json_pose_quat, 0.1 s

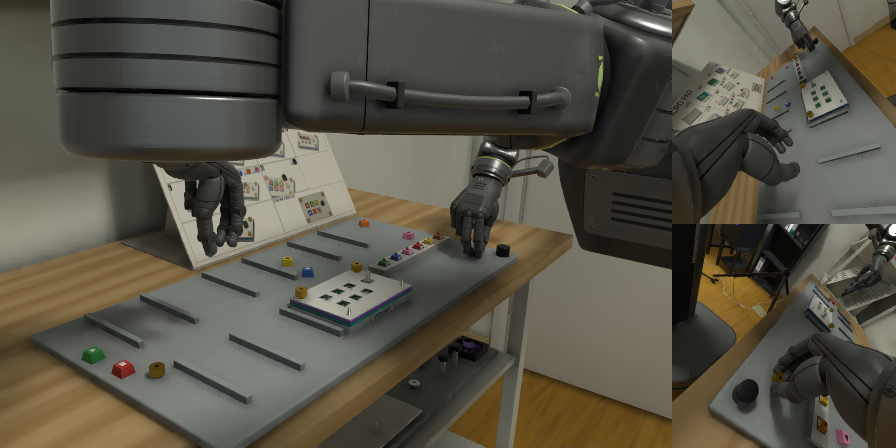R 351 -233 24, 0 0 -100, 0 100 0, 8, tips 13 29 105, 20 50 105, 5 49 105, -8 34 50, -18 34 45. L 443 242 140, 0 0 -100, -34 94 0, 21, tips 13 -22 104, 20 -57 105, 5 -56 106, -8 -34 55, -18 -33 50. Base. Camera -41 673 361, 58 -76 -30, -79 -61 3
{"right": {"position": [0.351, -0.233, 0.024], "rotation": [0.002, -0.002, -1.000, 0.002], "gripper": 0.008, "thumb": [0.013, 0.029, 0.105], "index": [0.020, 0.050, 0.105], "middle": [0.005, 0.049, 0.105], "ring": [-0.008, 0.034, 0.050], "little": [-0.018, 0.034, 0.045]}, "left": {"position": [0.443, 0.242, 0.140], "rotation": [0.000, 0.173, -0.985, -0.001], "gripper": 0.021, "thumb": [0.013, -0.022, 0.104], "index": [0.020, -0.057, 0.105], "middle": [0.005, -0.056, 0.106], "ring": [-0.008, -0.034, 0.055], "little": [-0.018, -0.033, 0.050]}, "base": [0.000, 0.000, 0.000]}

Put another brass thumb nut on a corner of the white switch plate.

{"right": {"position": [0.351, -0.233, 0.035], "rotation": [0.003, 0.001, -1.000, 0.002], "gripper": 0.000, "thumb": [0.013, 0.039, 0.102], "index": [0.019, 0.045, 0.103], "middle": [0.005, 0.044, 0.104], "ring": [-0.008, 0.035, 0.048], "little": [-0.018, 0.035, 0.043]}, "left": {"ring": [-0.009, -0.034, 0.055], "little": [-0.018, -0.033, 0.049]}}
